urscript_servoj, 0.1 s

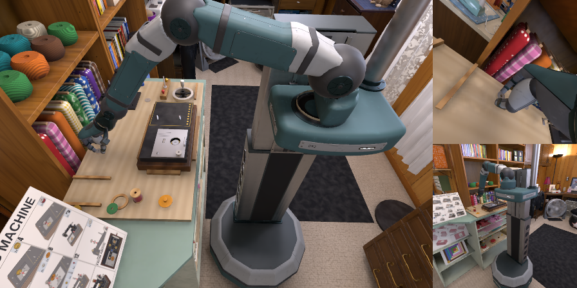R joints 97 69 75 -3 1, 1 -684 937, 0 -3 -100, -14 -99 3, 7, tips 15 31 124, 16 61 125, 6 44 64. Torso joints 838. Base. Camera 545 -262 1606, -66 1 -75, -2 100 2
servoj([1.6940, 1.2061, 1.3153, -0.0541, 0.0222])
rq_move(237)
set_thumb([0.015, 0.031, 0.124])
set_index([0.016, 0.061, 0.125])
set_middle([0.006, 0.044, 0.064])
set_torso([0.838])
set_base([0.000, 0.000, 0.0000])

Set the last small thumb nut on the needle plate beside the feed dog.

servoj([1.7012, 1.0751, 1.5670, -0.1721, 0.0213])
rq_move(255)
set_thumb([0.016, 0.044, 0.120])
set_index([0.017, 0.048, 0.121])
set_middle([0.006, 0.045, 0.062])
set_base([0.000, 0.000, 0.0003])
